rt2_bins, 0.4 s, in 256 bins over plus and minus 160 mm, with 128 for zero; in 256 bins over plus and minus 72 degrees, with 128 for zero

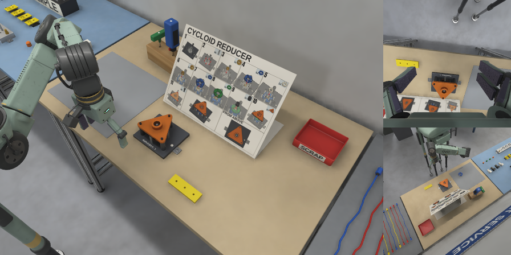R 401 -262 201, 0 0 -100, 0 100 0, 120. Base. Camera 122 -742 831, 52 37 -77, 56 -83 -2

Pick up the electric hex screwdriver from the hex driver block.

0 128 128 128 128 128 128 0 163 178 122
